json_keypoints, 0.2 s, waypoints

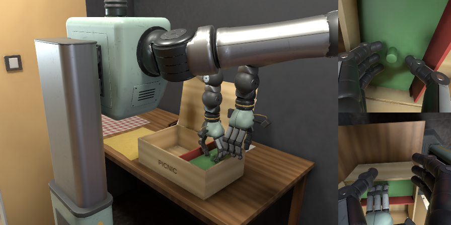R 347 -269 1013, -2 -1 -100, -100 -1 2, 60, tips 0 -39 145, 23 38 147, 0 38 147, -23 38 146. L 401 -113 915, 2 -6 -100, -8 100 -6, 44, tips 0 28 145, 23 -28 146, 0 -34 146, -23 -26 146. Base. Camera -422 -730 1437, 65 69 -32, 73 -69 0
{"right": {"points": [348.7, -267.8, 1133.4, 386.5, -268.3, 1012.7, 306.9, -269.5, 1014.1], "thumb": [0.0, -39.3, 144.9], "index": [23.0, 37.8, 146.7], "middle": [0.0, 38.0, 146.6], "ring": [-23.0, 37.8, 146.4]}, "left": {"points": [398.3, -105.7, 1035.2, 398.7, -80.7, 913.6, 403.6, -144.4, 917.3], "thumb": [0.0, 27.8, 144.5], "index": [23.0, -28.1, 146.2], "middle": [0.0, -33.9, 146.2], "ring": [-23.0, -26.2, 146.4]}, "base": [0.0, 0.0, 0.000]}

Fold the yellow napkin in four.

{"right": {"points": [365.2, -263.8, 1130.3, 403.3, -280.6, 1009.9, 323.7, -250.1, 1010.7], "thumb": [0.0, -41.8, 144.9], "index": [23.0, 40.8, 146.7], "middle": [0.0, 41.0, 146.6], "ring": [-23.0, 40.8, 146.4]}, "left": {"points": [401.8, -98.6, 1085.2, 401.9, -68.5, 963.3, 407.6, -142.4, 967.6], "thumb": [0.0, 36.7, 144.5], "index": [23.0, -35.0, 146.4], "middle": [0.0, -38.5, 146.3], "ring": [-23.0, -35.2, 146.4]}, "base": [0.0, -0.1, 0.000]}
